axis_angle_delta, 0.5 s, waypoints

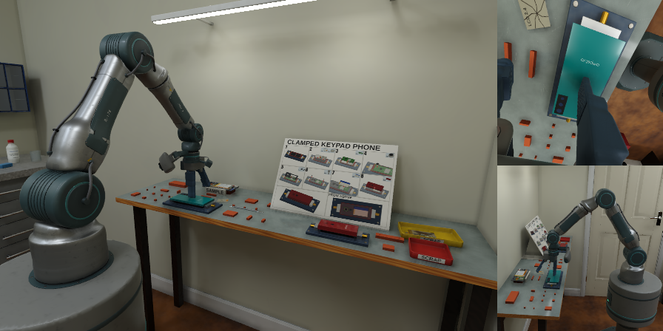R 544 31 46, -1 0 -100, -100 1 1, 90. Base. Camera -332 -635 405, 88 42 -22, 43 -90 1

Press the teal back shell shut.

position: -2.9 0.0 3.1; rotation: -0.01 -0.57 -0.82 0.6
base: 0.0 0.0 0.0
